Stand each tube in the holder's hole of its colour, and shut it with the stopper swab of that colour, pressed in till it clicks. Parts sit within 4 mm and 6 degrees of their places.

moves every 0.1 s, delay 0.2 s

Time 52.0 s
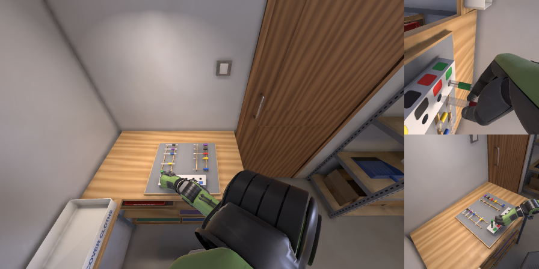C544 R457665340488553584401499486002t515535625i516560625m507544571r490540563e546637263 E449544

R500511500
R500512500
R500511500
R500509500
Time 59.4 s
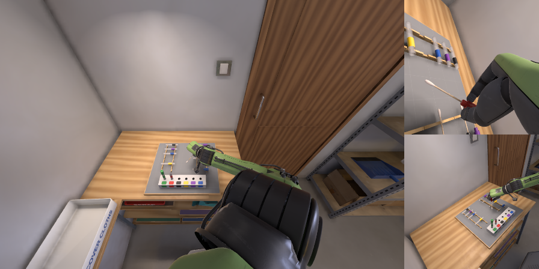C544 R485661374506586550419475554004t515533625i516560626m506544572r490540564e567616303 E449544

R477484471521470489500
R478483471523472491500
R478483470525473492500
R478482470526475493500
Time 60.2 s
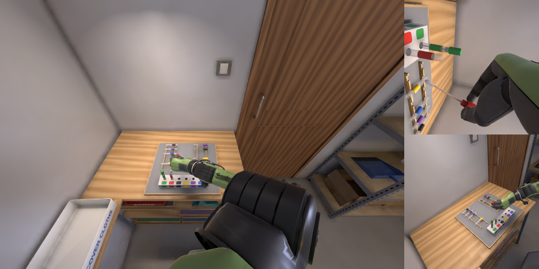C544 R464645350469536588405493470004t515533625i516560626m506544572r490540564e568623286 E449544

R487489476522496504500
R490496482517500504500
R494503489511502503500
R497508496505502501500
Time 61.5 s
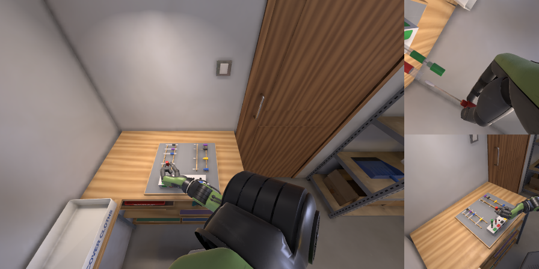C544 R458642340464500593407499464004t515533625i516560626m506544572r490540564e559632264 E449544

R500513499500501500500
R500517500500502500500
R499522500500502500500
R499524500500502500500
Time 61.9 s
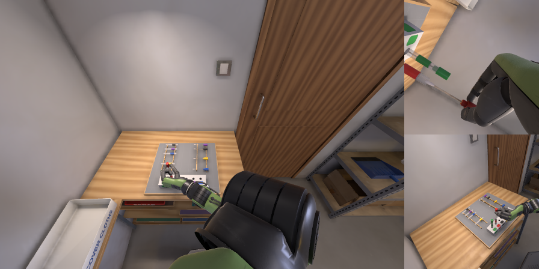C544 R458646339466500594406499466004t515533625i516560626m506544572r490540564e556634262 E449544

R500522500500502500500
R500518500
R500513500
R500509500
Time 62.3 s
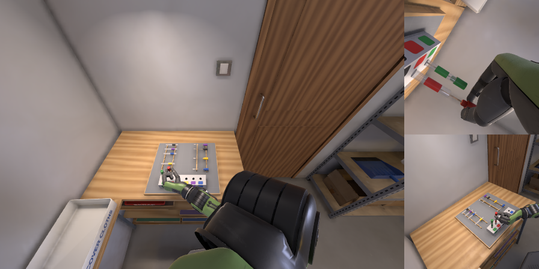C544 R458655339468500595405499468004t515533625i516560626m506544572r490540564e553635260 E449544

hold
R500501500500500500500
hold
hold
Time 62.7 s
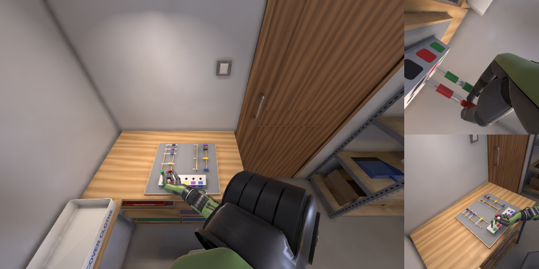C544 R458659340469500595405499469004t515533625i516560626m506544572r490540564e551635259 E449544

R499501499
R499502499
R499504499
R499504500500500499500
R500503500
R500501500500500500500
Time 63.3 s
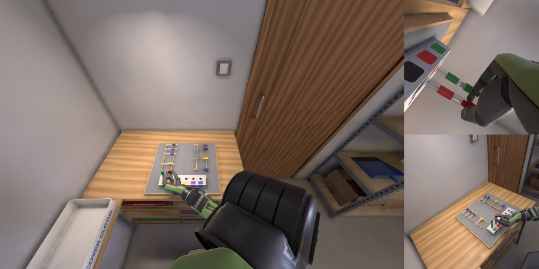C544 R457660339470500595405499470004t515533625i516560626m506544572r490540564e550636259 E449544

hold
hold
R500502500t501505499i500496499m500500499
R500505500t501509497i501492497m500500497r500501498
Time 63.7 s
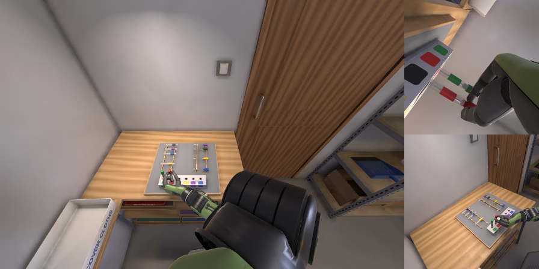C544 R457661339470500595405499470004t515533625i516560626m506544572r490540564e550636259 E449544

R499505500t502511497i502490497r500500497
R499504500t501511497m500500497r500500497
Rm500500497r500500497
R500502500499500500500i501489497m500500497r500501497
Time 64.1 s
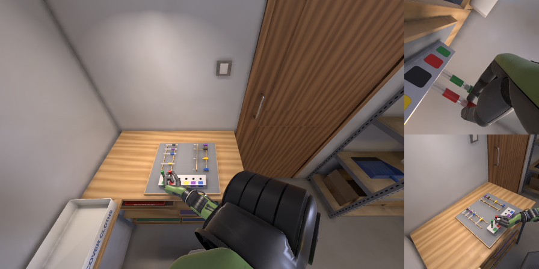C544 R457662339470499595405499470002t515534624i516559625m507544570r490541562e549636259 E449544

R500502500t502510497m500500497
Rm500500497r500501497
Rt502508498i501492498m500500498r500500498
Rt501503499i501497499m500500501r500500501
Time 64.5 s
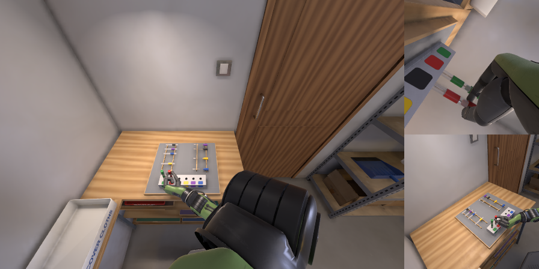C544 R457662340470500595405498470002t515534624i516559626m507544565r490542557e549636259 E449544

Rt500499500i500501500
Rt500498500i500502500
Rt500497500i499503500
Rt500496500i499504500
Rm500500502r500499503
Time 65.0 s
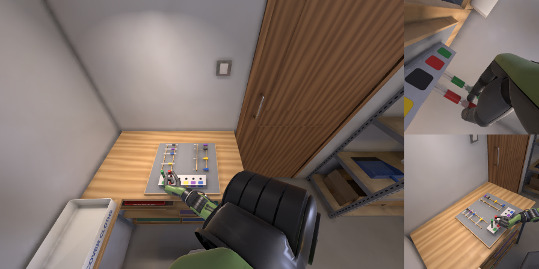C544 R457663339470500596405498470005t514532625i516561626m507544566r490542559e549636259 E449544

Rt501498500i500502499m500501503r500499505
Rm499501504r500499505
Rm499500502r500499504
R500499499m500500502
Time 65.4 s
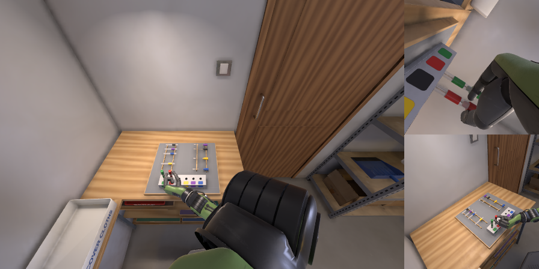C544 R457663339470500596405498470011t515529625i515564626m507545569r490541562e549636259 E449544

R501495498m500500502
R501490496r500500501
R502482494500499501500m500500502
R502475495499498503500
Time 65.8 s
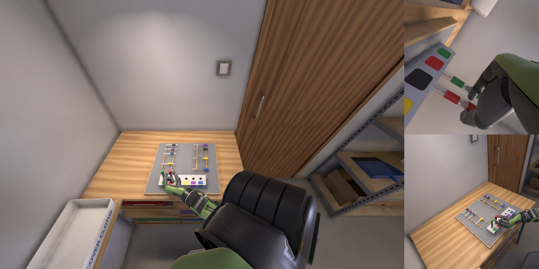C544 R457661339470500595405498470011t515529625i515565625m506545572r490540565e550636258 E449544

R500471505493496505500m500499501
R496473518486495507500m500499501
R493486535479498506500
R493500549474503505500
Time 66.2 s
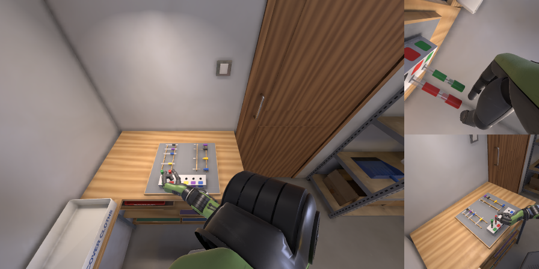C544 R458653338467503595406494468011t515529625i515565625m506545573r490540566e554634260 E449544

R495508554471508505500m500500501
R497511553470512508500
R498513550469515511500
R498513548470518513500
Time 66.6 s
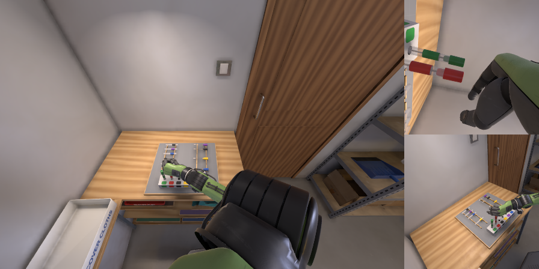C544 R456652359470537588406473480010t515529625i515565625m506544574r490540566e553632284 E449544

R498513546470520514500
R498514544471521514500
R498515543472523514500
R498514541473524514500
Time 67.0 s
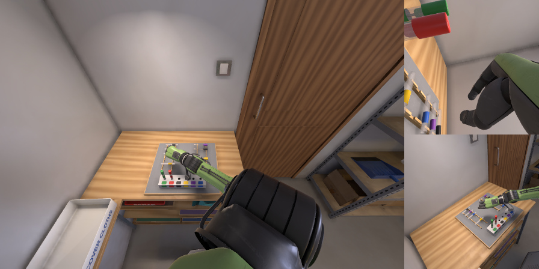C544 R456659378481568571413455520010t515529625i515565625m506544574r490540566e543631297 E449544

R499514539473526515500
R500514537474527515500
R501513535476527515500
R502512531478526515500
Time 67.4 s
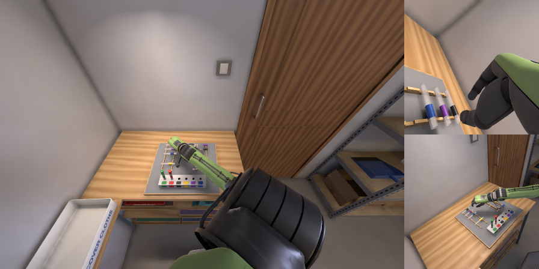C544 R456666394486588546439456565010t515529625i515565625m506544574r490540566e529629307 E449544

R503510526481524514500
R503508522485522512500
R503506517488518510500
R503505513490515508500
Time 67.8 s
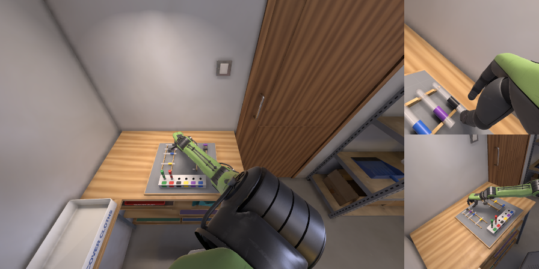C544 R456672405479595524476471593010t515529625i515565625m506544574r490540566e518624315 E449544

R503503509493511505500
R502501506496507503500
R501500503498504502500
hold
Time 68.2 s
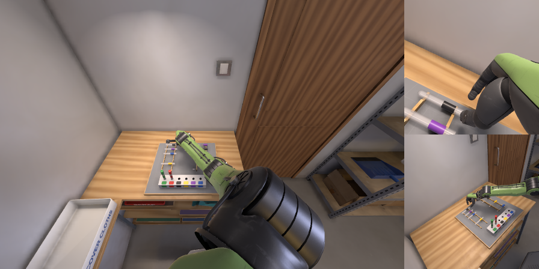C544 R457674409473595516498482598010t515529625i515565625m506544574r490540566e513621318 E449544

hold
hold
hold
R496501500499500500500
R490502500498500500500
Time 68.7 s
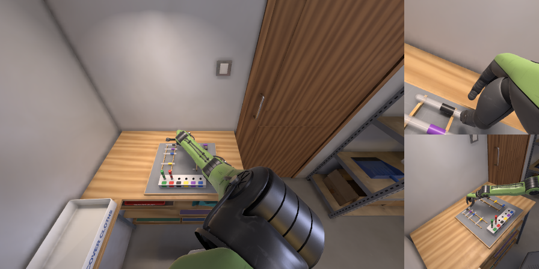C544 R457674410472595516500484599010t515529625i515565625m506544574r490540566e513621318 E449544

R484504500496500500500
R480506501495500500500
R481509501495500500500
R483511501495500500500
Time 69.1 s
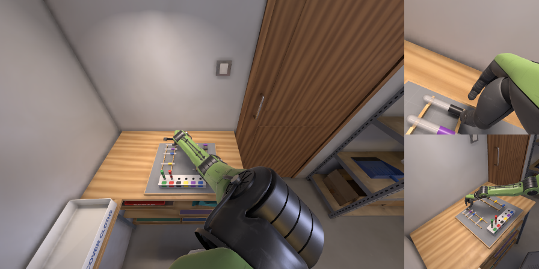C544 R451676410472595511501489599010t515529625i515565625m506544574r490540566e506617320 E449544

R490511501496500500500
R494509500497500500500
R498507499
R500504500499500500500
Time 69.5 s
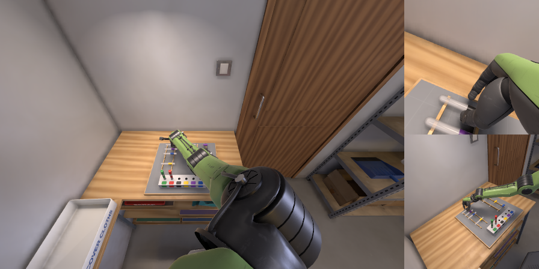C544 R446680410472596505501494600010t515529625i515565625m506544574r490540566e497611324 E449544

R501502500
hold
hold
hold
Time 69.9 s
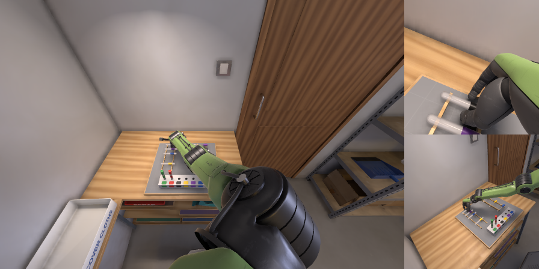C544 R446682410472596505501495600010t515529625i515565625m506544574r490540566e495609325 E449544

Rt500505500i500496500
hold
Rt500505500i500496500
Rt500505500i501496500
Rt500505500i501496500
R500500500t500500499i501495500
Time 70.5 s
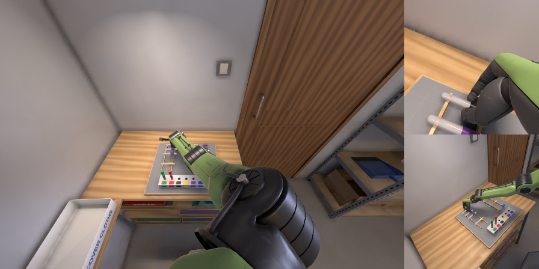C544 R446682410472596505501495600003t515534625i515561625m506544574r490540566e495609325 E449544

Rt500502499i500498499m500500499r500500499
Rt500503499m500500498
R500498500i500500499r500501498
R500495500t500503499m500500498
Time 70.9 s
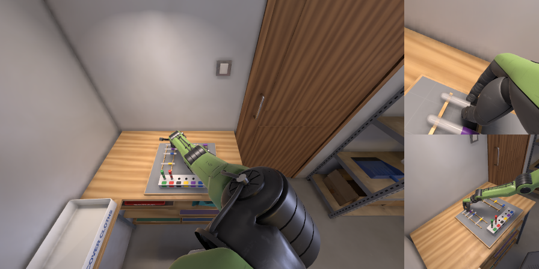C544 R446682410472596505501495600002t515534625i516559625m506544574r490540565e495609325 E449544

R500491499501499499500
R500487498503498499500
R502484494507493498500
R505484488512486495500
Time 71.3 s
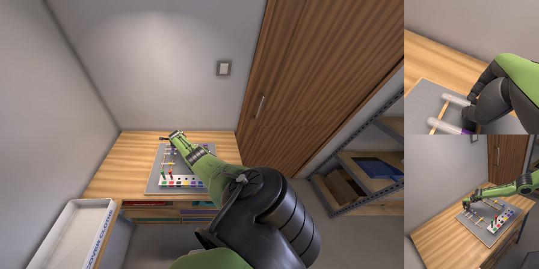C544 R446679410473596506500494600002t515535624i516560625m507544572r490541564e498612323 E449544

R509485480517480491500
R512485473520476489500
R514485468523474488500
R514486464523474487500
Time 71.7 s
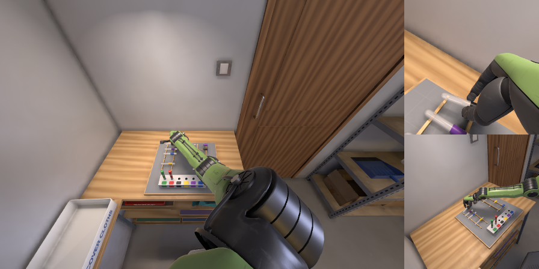C544 R449672405480596519477476594002t515535624i516560625m507544572r490541564e514624314 E449544

R514487462523474486500
R514488461523474485500
R514490460523475484500
R514491460523476484500
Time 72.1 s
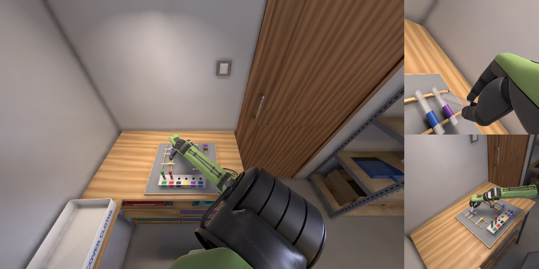C544 R455666391486589544439458567002t515535624i516560625m507544572r490541564e534630303 E449544

R515491459523476483500
R517491458524476483500
R517492457524477484500
R517494457523477484500
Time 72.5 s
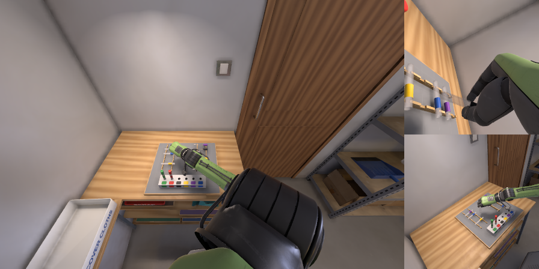C544 R461662377487575564414459531002t515535624i516560625m507544572r490541564e547630297 E449544

R516496456523478484500
R514497455523479485500
R510500456522482488500
R506504459520487491500
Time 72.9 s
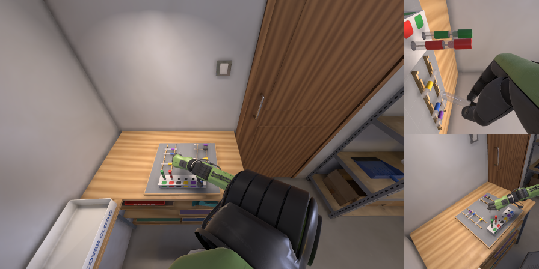C544 R468658357477551583403481484002t515535624i516560625m507544572r490541564e567624286 E449544

R500508467516493494500
R494511476512499497500
R493513486507501499500
R496513494503502500500
